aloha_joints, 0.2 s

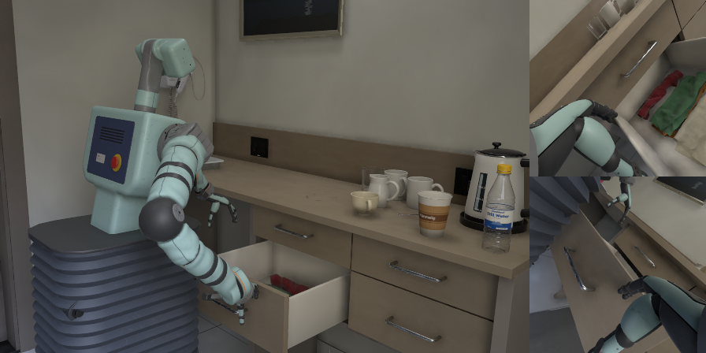R joints -46 44 -3 114 -42 22 52, 189 -337 624, 30 17 -94, 82 46 35, 81, tips 13 -11 103, 18 89 104, 4 90 105. L joints 34 17 -55 130 40 -129 104, 368 0 758, 3 -6 -100, -99 15 -4, 81, tips 13 10 103, 18 -89 104, 3 -90 105. Torso joints 163. Base. Camera -674 -1307 1259, 67 71 -20, 73 -69 2
[0.593, 0.293, -0.957, 2.265, 0.706, -2.255, 1.821, 1.00, 0.013, 0.010, 0.103, 0.018, -0.089, 0.104, 0.003, -0.090, 0.105, -0.801, 0.776, -0.053, 1.990, -0.740, 0.392, 0.915, 1.00, 0.013, -0.011, 0.103, 0.018, 0.089, 0.104, 0.004, 0.090, 0.105, 0.163, 0.000, 0.000, 0.000]

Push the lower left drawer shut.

[0.593, 0.293, -0.957, 2.265, 0.706, -2.255, 1.821, 1.00, 0.013, 0.011, 0.103, 0.018, -0.089, 0.104, 0.004, -0.090, 0.105, -0.788, 0.761, -0.052, 1.982, -0.736, 0.395, 0.911, 1.00, 0.013, -0.011, 0.103, 0.018, 0.089, 0.104, 0.004, 0.090, 0.105, 0.163, 0.000, 0.000, 0.000]
